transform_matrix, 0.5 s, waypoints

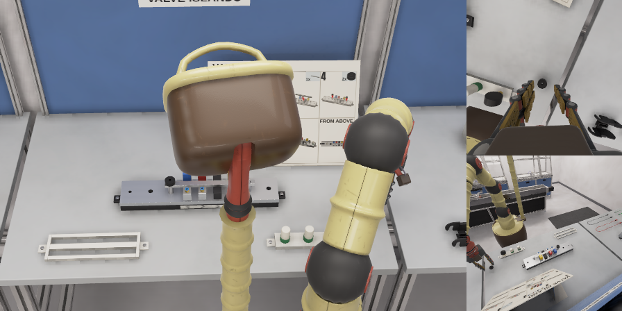R 464 -230 70, 0 1 -100, 32 -95 -1, 46. Base. Camera -616 262 1386, 69 -8 -72, -10 -99 1
matrix: 0.947 0.322 0.000 0.464 0.322 -0.947 0.010 -0.230 0.004 -0.009 -1.000 0.070; gripper: 0.046
base: 0.000 0.000 0.000

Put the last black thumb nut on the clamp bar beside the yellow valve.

matrix: 0.945 0.326 0.000 0.460 0.326 -0.945 -0.001 -0.225 0.000 0.001 -1.000 0.037
